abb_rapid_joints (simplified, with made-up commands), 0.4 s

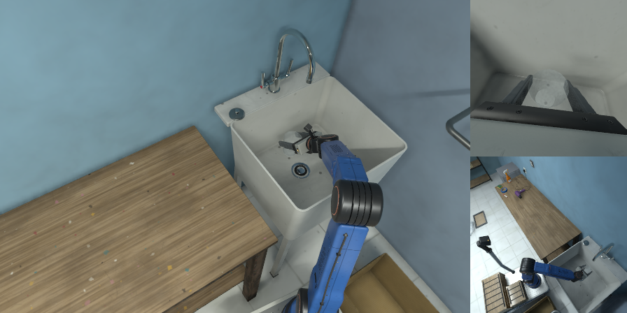R joints 31 11 119 76 30 -104, 950 -325 138, 75 12 -65, 17 -99 0, 83. Camera 117 361 1511, 51 -25 -82, -42 -91 2
MoveAbsJ [31.2,11.2,119.4,76.2,30.4,-103.7], v10, fine, tool0;
g_MoveTo 83.3;

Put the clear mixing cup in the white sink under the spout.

MoveAbsJ [31.3,11.8,119.7,77.5,29.9,-104.9], v30, fine, tool0;
g_MoveTo 82.0;
